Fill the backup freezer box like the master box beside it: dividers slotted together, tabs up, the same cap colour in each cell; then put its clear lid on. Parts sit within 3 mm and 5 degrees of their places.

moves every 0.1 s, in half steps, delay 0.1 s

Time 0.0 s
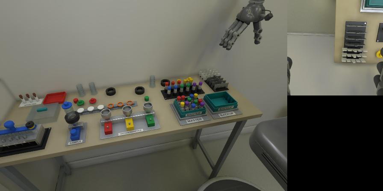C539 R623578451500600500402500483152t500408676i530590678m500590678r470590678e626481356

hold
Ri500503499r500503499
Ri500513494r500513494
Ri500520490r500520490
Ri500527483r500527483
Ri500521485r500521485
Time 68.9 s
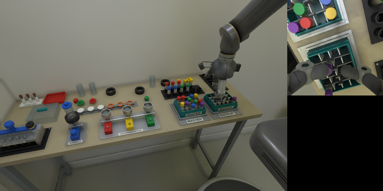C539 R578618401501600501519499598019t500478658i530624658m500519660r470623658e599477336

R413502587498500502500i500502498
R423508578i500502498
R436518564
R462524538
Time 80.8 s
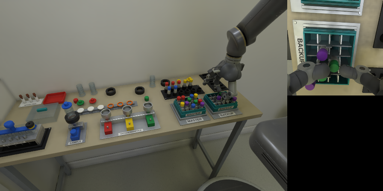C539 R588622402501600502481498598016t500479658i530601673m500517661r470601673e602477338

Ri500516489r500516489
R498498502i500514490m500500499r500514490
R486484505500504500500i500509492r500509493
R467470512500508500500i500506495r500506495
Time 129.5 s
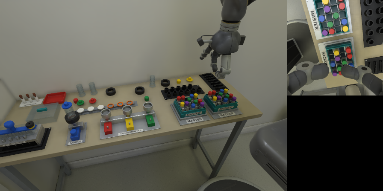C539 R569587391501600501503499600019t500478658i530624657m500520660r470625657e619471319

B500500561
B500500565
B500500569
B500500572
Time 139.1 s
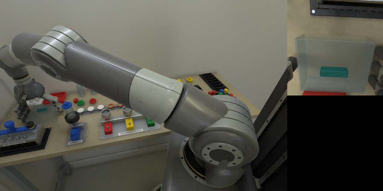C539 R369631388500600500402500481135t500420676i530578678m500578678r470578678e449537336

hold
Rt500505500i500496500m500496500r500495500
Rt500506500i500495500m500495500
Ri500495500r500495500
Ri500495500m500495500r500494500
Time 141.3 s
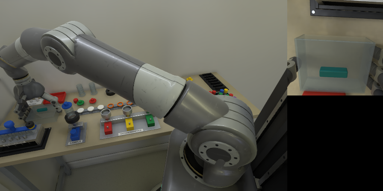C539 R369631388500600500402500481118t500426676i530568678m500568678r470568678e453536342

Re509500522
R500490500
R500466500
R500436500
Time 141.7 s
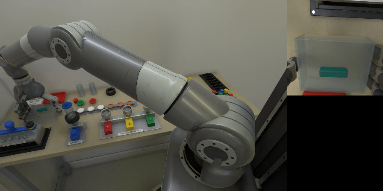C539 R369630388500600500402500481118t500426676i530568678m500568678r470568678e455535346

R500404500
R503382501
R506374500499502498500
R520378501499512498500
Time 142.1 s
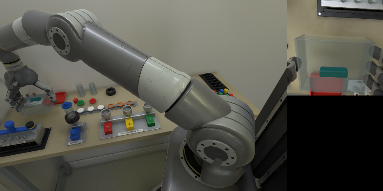C539 R369611388500600500402500481118t500426676i530568678m500568678r470568678e457528344

R548392501500528500500e543422494
R574412503500540500500
R590444505500548500500
R594474504499552498500
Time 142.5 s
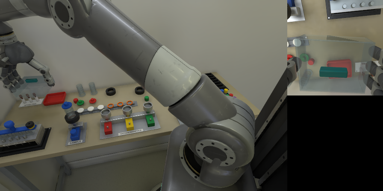C539 R379587389499600501400499500118t500426676i530568678m500568678r470568678e467512342

R605490504497558499500
R618494505497566499500
R627496506499570498500
R627498506499572498500
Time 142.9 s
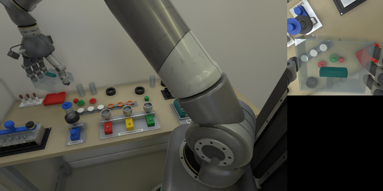C539 R402583390499600500410499544118t500426676i530568678m500568678r470568678e483493336

R627500506499572498500
R628500508499570498500
R625500507499570498500
R625498507499570498500
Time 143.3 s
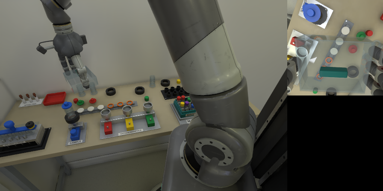C539 R431583391499600500447499585118t500426676i530568678m500568678r470568678e500481328

R627498506499570498500
R627500506499572498500
R625500507499570498500
R625498507499570498500
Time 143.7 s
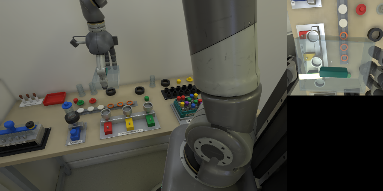C539 R459583392499600500500500600118t500426676i530568678m500568678r470568678e515475320

R625498507499570498500
R628498508499570498500
R626500509499570496500
R626500509499570496500
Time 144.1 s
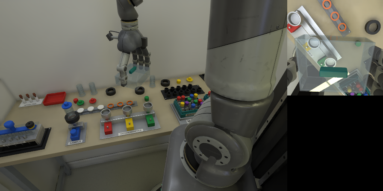C539 R487583394499600500552500585118t500426676i530568678m500568678r470568678e528472314

R626500509499568498500
R628502508499562498500
R626510509499552498500
R626516509499544498500
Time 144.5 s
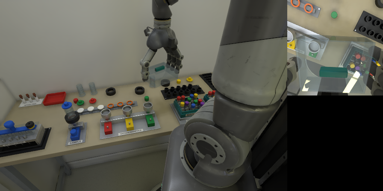C539 R516584395499600500588501548118t500426676i530568678m500568678r470568678e537471309

R623522507499534498500
R623526507501524497500
R621534508501514497500
R621538508
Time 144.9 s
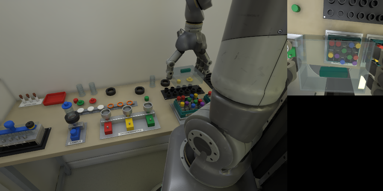C539 R543589396499600500598501522118t500426676i530568678m500568678r470568678e538471311

R621540508
R619542507e488514573
R616544506501500497500e498520582
R612546507e506526586
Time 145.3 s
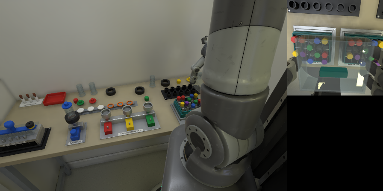C539 R570598398499600500598501520118t500426676i530568678m500568678r470568678e534473325

R586550507e511526577
R551554504
R522538502
hold
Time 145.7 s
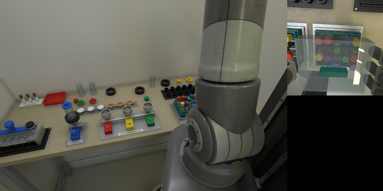C539 R589609399499600500598501519118t500426676i530568678m500568678r470568678e536479342

hold
hold
R498500501
hold
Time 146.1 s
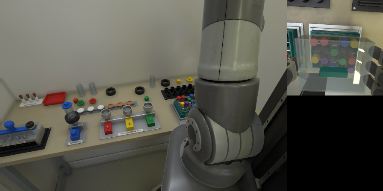C539 R590611399500600500598500519118t500426676i530568678m500568678r470568678e536480344

R500502500
R500506500
R500514500500502500500
R500526500
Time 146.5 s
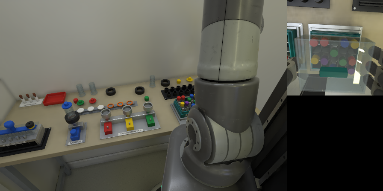C539 R590612399500600500598500519118t500426676i530568678m500568678r470568678e536480344

R500532500
R500528500
R500520500
R500518500
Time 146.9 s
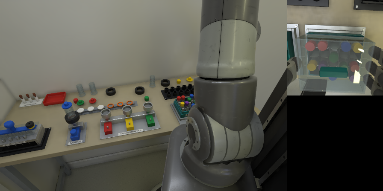C539 R590618399500600500598500519118t500426676i530568678m500568678r470568678e537482349

R500518500
R500518500
R500518500
hold
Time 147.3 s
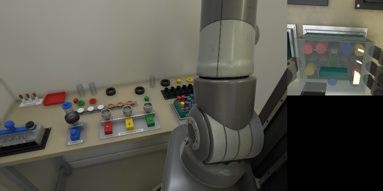C539 R590622399500600500598500519118t500426676i530567678m500568678r470567678e537484351

Ri500493500r500491501
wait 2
Rt500509502i500496501m500496501r500494501
R498504501t500502500i500499500m500499500r500499500
R498502501t500499500i500501500m500501500r500501500
R500496500t500498500i500502500m500502500r500502500
R500476500t500497500i500503500m500503500r500503500
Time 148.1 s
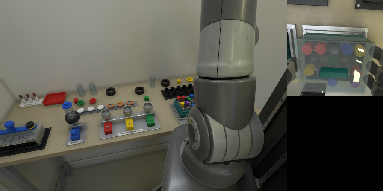C539 R590622399500600500598500519121t500424675i530569677m500569678r470569678e537484351

R500448500t500495500i500506500m500506500r500506500
R499418498t500494500i500509500m500509500r500508500
R500402500t500497500m500507500
R500410500
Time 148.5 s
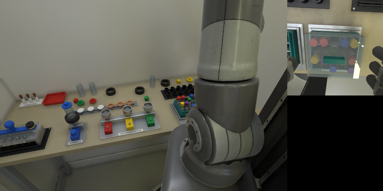C539 R590608399500600501598500519135t500419675i530577678m500577678r470576678e536480344

R500428500t500501501i500501500m500501500
R500460500r500501500
R500488500
hold
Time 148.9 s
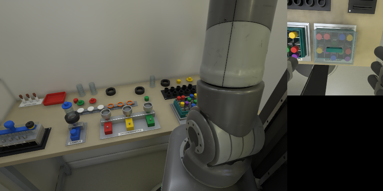C539 R590595399500600501598500519136t500419676i530578678m500578678r470578678e536476333

hold
hold
hold
hold
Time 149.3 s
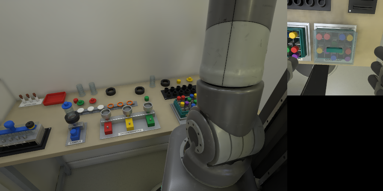C539 R590596399500600500598500519136t500419676i530578678m500578678r470578678e536476333

hold
hold
hold
hold
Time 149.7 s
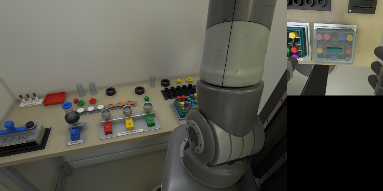C539 R590596399500600500598500519136t500419676i530578678m500578678r470578678e536476333

hold
hold
hold
hold
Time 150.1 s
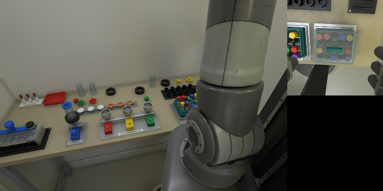C539 R590596399500600500598500519136t500419676i530578678m500578678r470578678e536476333

done
